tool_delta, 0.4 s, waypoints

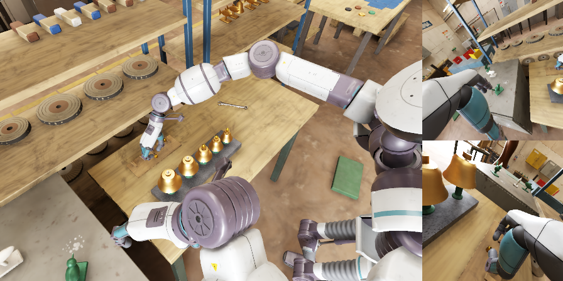R -233 957 705, 1 100 -1, -59 0 -81, 13, tips 24 35 133, 26 81 135, 9 55 93. L -90 555 187, 0 100 1, 99 0 -10, 119, tips 21 14 152, 30 -130 154, 6 -130 154. Base. Camera 992, 2 77 64, 100 -3 0

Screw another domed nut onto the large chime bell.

R499500523500500500500t500500500i500500500m500500500 L500500500 B500500500
